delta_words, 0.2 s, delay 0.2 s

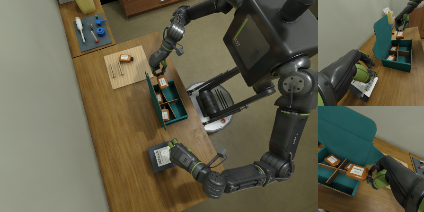R -4 721 411, 12 96 -27, -95 4 -31, 6, tips 15 32 124, 16 61 125, 6 45 63, -11 42 56, -22 42 51. L 79 700 49, -6 91 42, 86 26 -44, 17, tips 15 -31 124, 24 -63 125, 6 -63 125, -10 -40 66, -22 -39 59. Base. Camera 1631, -1 95 31, 100 1 0

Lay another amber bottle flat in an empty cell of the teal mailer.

R right 57 down 11 near 92 tipaway 5 ccw 1 tipright 1 close 6t506539479i508462478m500500501r500500500l500500500 L near 1 tipaway 0t500500500i500500500m500500500r500500500l500500499 B500500500
